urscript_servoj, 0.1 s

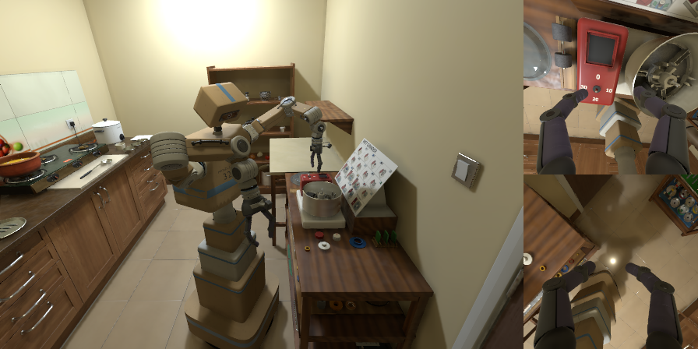R joints 143 42 -126 123 -75 12 -82, 399 -339 282, 31 -14 -94, -43 -90 -1, 45, tips 0 -31 146, 0 30 146. L joints 132 46 -128 98 -77 26 -98, 403 377 240, 3 -4 -100, 58 -81 5, 69, tips 0 43 146, 0 -42 146. Torso joints 478. Base. Camera 682 -916 822, -39 81 -43, 91 42 -4
servoj([2.5015, 0.7352, -2.2003, 2.1501, -1.3030, 0.2008, -1.4233]) # right
rq_move(165) # right
set_thumb([0.000, -0.031, 0.146]) # right
set_index([0.000, 0.030, 0.146]) # right
servoj([2.3056, 0.8070, -2.2287, 1.7122, -1.3463, 0.4527, -1.7111]) # left
rq_move(116) # left
set_thumb([0.000, 0.043, 0.146]) # left
set_index([0.000, -0.042, 0.146]) # left
set_torso([0.478])
set_base([0.000, 0.000, 0.0000])

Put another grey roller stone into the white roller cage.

servoj([2.5015, 0.7343, -2.2002, 2.1502, -1.3034, 0.2008, -1.4225]) # right
set_index([0.000, 0.031, 0.146]) # right
servoj([2.3115, 0.8923, -2.2317, 1.6754, -1.3964, 0.4056, -1.4876]) # left
